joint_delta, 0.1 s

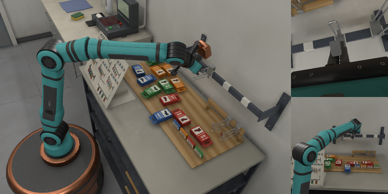R joints 51 9 79 34 54 -47, 655 -573 324, 74 -20 -64, 26 97 0, 4. Base. Camera -208 -1056 1031, 51 51 -69, 72 -69 3

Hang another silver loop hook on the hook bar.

R500498522511482485496 B500500500
